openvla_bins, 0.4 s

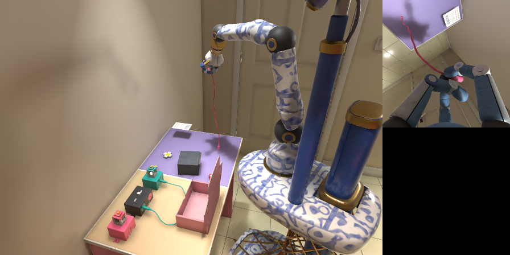R 102 -280 1298, -10 53 84, -27 -83 49, 14, tips 0 29 101, 8 0 129, -8 0 129. Base. Camera 892, -4 -86 -51

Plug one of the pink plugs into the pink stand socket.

99 109 85 130 74 97 20 128 128 128 128 128 128 128 128 128 128 128 128
